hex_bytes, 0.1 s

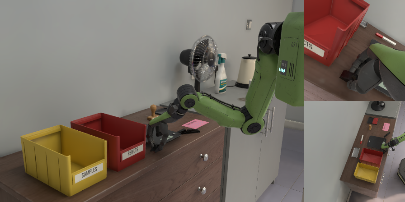R 26 455 1083, -4 99 -12, -80 4 60, 17, tips 16 31 124, 23 63 125, 7 62 125, -10 42 57. Camera 484, 0 25 97, 100 -1 0

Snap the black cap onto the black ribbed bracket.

8117FB76E800800800FBC800800800800800800800800800800800800
